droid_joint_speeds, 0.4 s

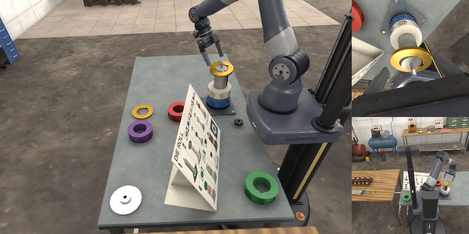R joints 48 37 86 -5 85 -4, 287 -275 275, -37 29 -88, -66 -75 3, 103. Torso joints 575. Base. Camera 495 778 815, 0 -76 -65, -100 3 -4

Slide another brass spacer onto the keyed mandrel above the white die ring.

[0.17, 0.61, -0.55, 0.16, 0.67, 0.37, 0.00, 0.000, 0.000, 0.000, 0.000]
